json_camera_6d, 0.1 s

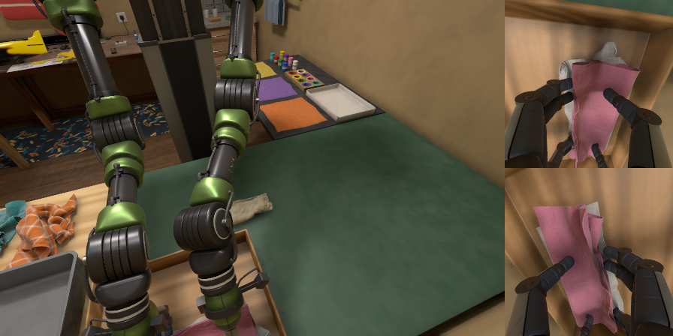R -177 350 437, 8 79 61, -17 -60 79, 42, tips 0 -30 145, 12 29 146, -12 29 146. L -42 313 461, 7 79 61, 30 57 -76, 42, tips 0 30 146, 12 -29 146, -12 -29 147. Base. Camera 600, -4 -71 -70
{"right": {"position": [-0.177, 0.350, 0.437], "rotation": [-0.983, 0.162, -0.087, -0.167, -0.595, 0.786], "gripper": 0.042, "thumb": [0.000, -0.030, 0.145], "index": [0.012, 0.029, 0.146], "middle": [-0.012, 0.029, 0.146]}, "left": {"position": [-0.042, 0.313, 0.461], "rotation": [0.950, -0.242, 0.195, 0.302, 0.569, -0.765], "gripper": 0.042, "thumb": [0.000, 0.030, 0.146], "index": [0.012, -0.029, 0.146], "middle": [-0.012, -0.029, 0.147]}, "base": [0.000, 0.000, 0.000]}

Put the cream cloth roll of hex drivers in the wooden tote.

{"right": {"position": [-0.185, 0.346, 0.437], "rotation": [-0.988, 0.138, -0.074, -0.145, -0.637, 0.757], "gripper": 0.043, "thumb": [0.000, -0.031, 0.145], "index": [0.012, 0.029, 0.146], "middle": [-0.012, 0.029, 0.147]}, "left": {"position": [-0.044, 0.307, 0.464], "rotation": [0.950, -0.242, 0.196, 0.305, 0.603, -0.737], "gripper": 0.042, "thumb": [0.000, 0.030, 0.146], "index": [0.012, -0.029, 0.147], "middle": [-0.012, -0.030, 0.146]}, "base": [0.000, 0.000, 0.000]}
